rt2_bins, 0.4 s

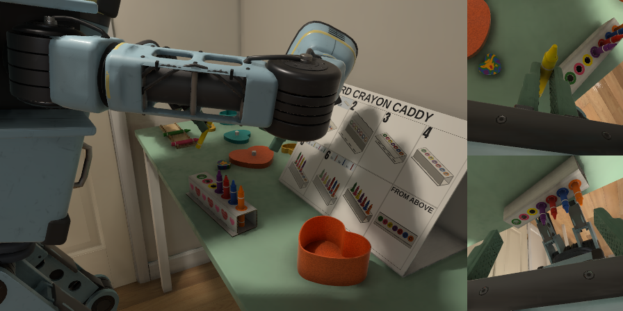R 459 -195 193, -42 20 -88, -42 -91 -1, 110. L 413 34 152, 28 -59 -75, -77 -61 19, 13. Base. Camera -2 -818 500, 46 78 -42, 86 -52 -2

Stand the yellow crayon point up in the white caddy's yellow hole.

0 128 128 128 128 128 128 0 101 72 120 99 85 103 234 128 128 128
